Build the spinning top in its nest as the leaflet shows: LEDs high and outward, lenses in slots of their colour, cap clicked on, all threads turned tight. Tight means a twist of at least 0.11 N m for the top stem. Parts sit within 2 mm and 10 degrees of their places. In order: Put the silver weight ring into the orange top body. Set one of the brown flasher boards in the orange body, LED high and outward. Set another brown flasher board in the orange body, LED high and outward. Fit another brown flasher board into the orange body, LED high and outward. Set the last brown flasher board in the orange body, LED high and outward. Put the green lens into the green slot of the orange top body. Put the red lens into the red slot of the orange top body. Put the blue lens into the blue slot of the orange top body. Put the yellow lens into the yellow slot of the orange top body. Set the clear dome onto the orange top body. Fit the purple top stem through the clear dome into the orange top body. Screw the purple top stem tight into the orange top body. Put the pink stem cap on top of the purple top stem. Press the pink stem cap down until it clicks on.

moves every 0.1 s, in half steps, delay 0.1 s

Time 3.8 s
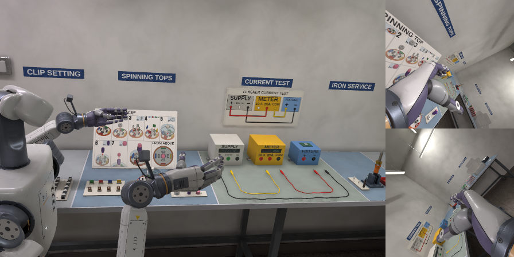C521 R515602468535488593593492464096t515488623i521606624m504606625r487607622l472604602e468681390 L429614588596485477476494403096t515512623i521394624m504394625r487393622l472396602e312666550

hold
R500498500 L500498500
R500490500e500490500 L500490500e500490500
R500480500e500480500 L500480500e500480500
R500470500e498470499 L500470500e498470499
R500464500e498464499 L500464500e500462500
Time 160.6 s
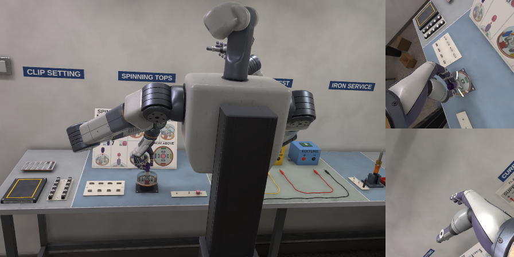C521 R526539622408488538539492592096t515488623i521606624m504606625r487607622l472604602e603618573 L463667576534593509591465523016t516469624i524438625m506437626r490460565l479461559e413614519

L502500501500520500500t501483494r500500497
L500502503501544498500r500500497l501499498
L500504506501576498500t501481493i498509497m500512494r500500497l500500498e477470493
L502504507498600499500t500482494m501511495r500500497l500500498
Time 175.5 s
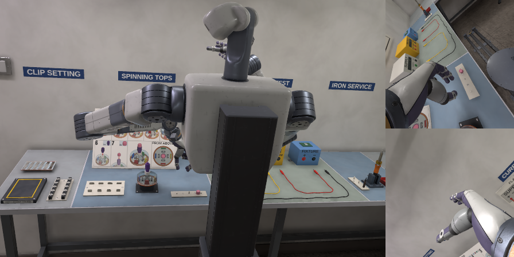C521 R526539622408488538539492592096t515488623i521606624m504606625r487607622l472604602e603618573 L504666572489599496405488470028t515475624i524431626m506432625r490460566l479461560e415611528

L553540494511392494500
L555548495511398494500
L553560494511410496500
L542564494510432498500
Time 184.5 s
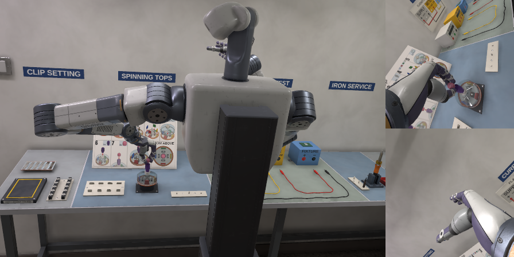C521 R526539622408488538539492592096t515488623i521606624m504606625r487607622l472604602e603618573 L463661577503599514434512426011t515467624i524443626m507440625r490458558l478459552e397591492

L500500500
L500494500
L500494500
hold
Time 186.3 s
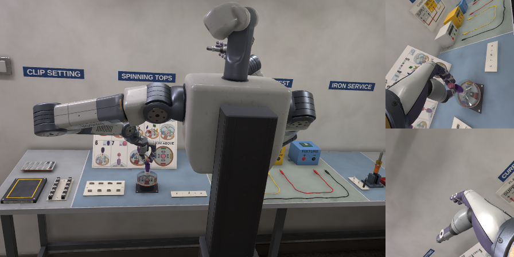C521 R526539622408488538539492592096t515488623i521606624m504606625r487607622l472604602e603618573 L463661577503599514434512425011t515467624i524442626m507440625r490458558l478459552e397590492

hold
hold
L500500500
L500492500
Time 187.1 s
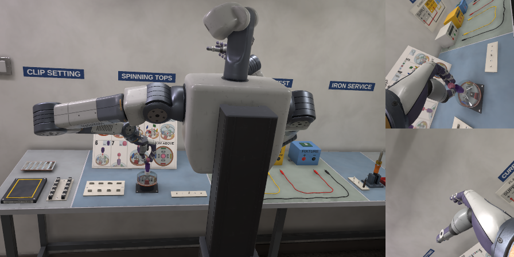C521 R526539622408488538539492592096t515488623i521606624m504606625r487607622l472604602e603618573 L463660577503599513434512425011t515467624i524442626m507440625r490458558l478459552e397590492

L500500497
L500500494
hold
hold
L501500498
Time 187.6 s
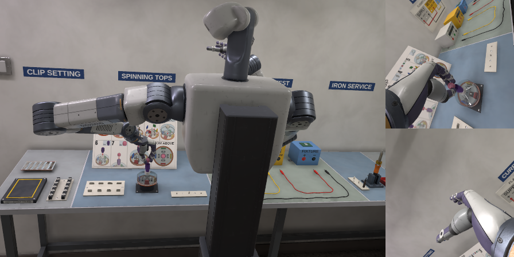C521 R526539622408488538539492592096t515488623i521606624m504606625r487607622l472604602e603618573 L463660576503599513434512425011t515467624i524442626m507440625r490458558l478459552e396589491

hold
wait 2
L500504500
L500510500
L500512500
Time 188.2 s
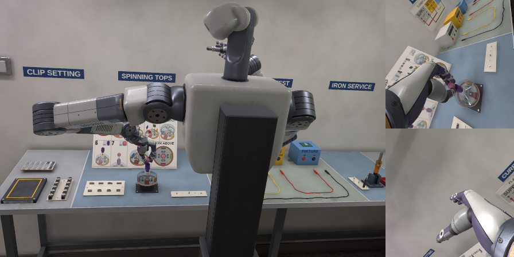C521 R526539622408488538539492592096t515488623i521606624m504606625r487607622l472604602e603618573 L463661576503599513434512425011t515467624i524442626m507440625r490458558l478459552e396589491

L500510500
hold
L500502500
hold
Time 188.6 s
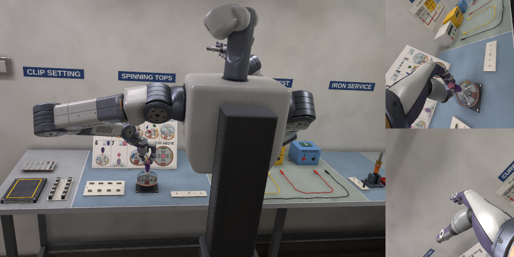C521 R526539622408488538539492592096t515488623i521606624m504606625r487607622l472604602e603618573 L463662576503599513434512425011t515467624i524442626m507440625r490458558l478459552e397590492

hold
Lt501497499i500502499m500502499
Lt499500500i500501500m500501500
Lt500502500i500498500m500498500
Lt500504500i500496500m500495500
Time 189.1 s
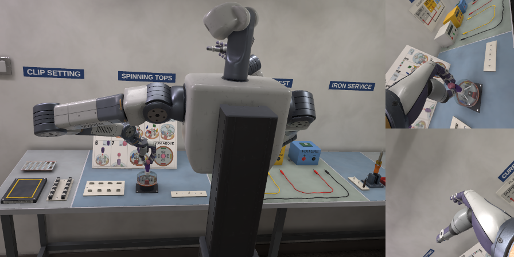C521 R526539622408488538539492592096t515488623i521606624m504606625r487607622l472604602e603618573 L463662576503599513434512425012t515468624i524442626m507440625r490458558l478459552e397590492

Lt500508500i500488499m500492500r500500502l500500502
Lt500506500i499490499r500500503
Lt500502500i499494500r500500504l501503503
Li500499500r500500503l501502503
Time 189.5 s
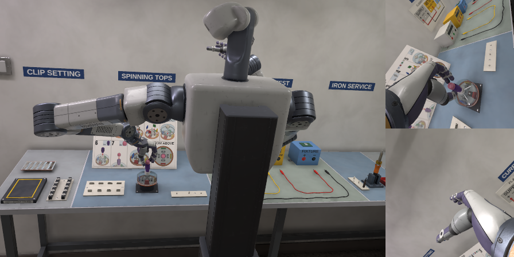C521 R526539622408488538539492592096t515488623i521606624m504606625r487607622l472604602e603618573 L463662576503599513434512425028t515475624i524431625m507432625r490458560l478459554e397590492

L500492500l501501503
L500474500i500501500r500500502
L497464500502500491500r500500502l500500502
L496466499506502478500
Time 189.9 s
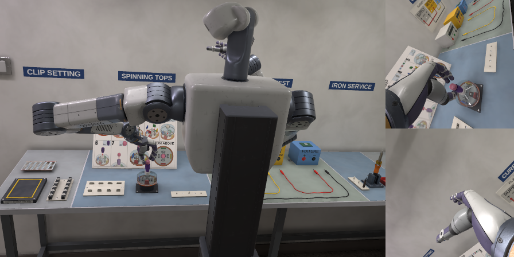C521 R526539622408488538539492592096t515488623i521606624m504606625r487607622l472604602e603618573 L463659576503599514434512426028t515474624i524431625m507432625r490458563l479461557e396589491

L493474499508504470500r500501501l500500502
L490478502509502471500r500501501
L490484505509500478500
L496492502505500488500r500501501
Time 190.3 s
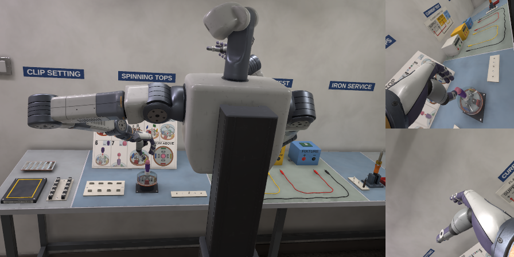C521 R526539622408488538539492592096t515488623i521606624m504606625r487607622l472604602e603618573 L462654576522596519437529428028t515474624i524432625m507432625r490459565l479461560e395582488

hold
hold
hold
Lt501500501i500498500
Lt520491500i501488501m500492502r500500502
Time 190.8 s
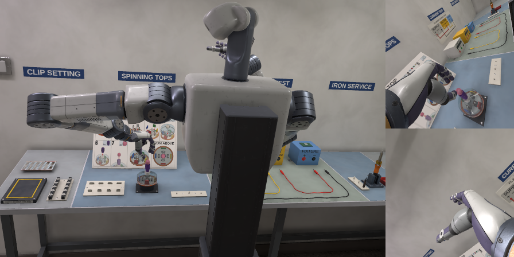C521 R526539622408488538539492592096t515488623i521606624m504606625r487607622l472604602e603618573 L462653576525595520438532428028t515474624i524432625m507432625r490460566l479461560e395581487

Lt543472490i503458495m500473505r499497524l500500509
Lt548453473i503437479m499445497r495464552l495487534
Lt528443459i502445473m498435481r493411538l484448541
Lt495447459i500473482m498453479r494407507l478422516
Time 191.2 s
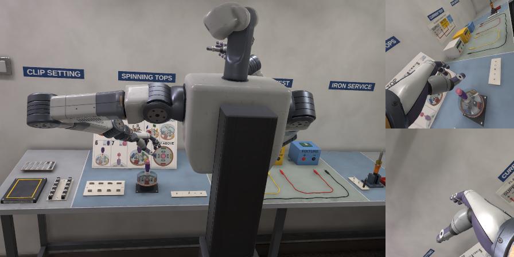C521 R526539622408488538539492592096t515488623i521606624m504606625r487607622l472604602e603618573 L462653576525595520438532428041t566438607i527377614m506387628r487441611l478456586e395582487

Lt491469475i500491492m499478485r497437479l486435490
Lt495489489i499497497m499490491r500486491l495476489
Lt498501501i495512511m499507505r500501501l501494495
Lt495516511i490543526m499550518r501529515l502510507
